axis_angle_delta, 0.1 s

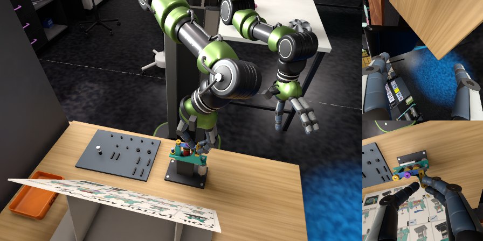R 565 133 1041, 1 4 -100, 17 98 4, 7, tips 0 -15 145, 12 8 145, -12 12 147. L 412 404 1009, 61 33 -72, -63 -34 -70, 126, tips 0 75 145, 12 -74 147, -12 -74 147. Base. Camera 952 164 1533, -68 -13 -72, -20 98 1

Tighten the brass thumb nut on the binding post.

right position: 0.1 0.1 0.0; rotation: 0.77 0.47 0.42 0.4; gripper: 1.6; thumb: 0.0 -0.1 0.0; index: 0.0 1.0 0.1; middle: 0.0 0.5 -0.1
left position: 0.0 0.0 0.0; index: 0.0 0.0 0.0; middle: 0.0 0.0 0.0
base: 0.0 0.0 0.0
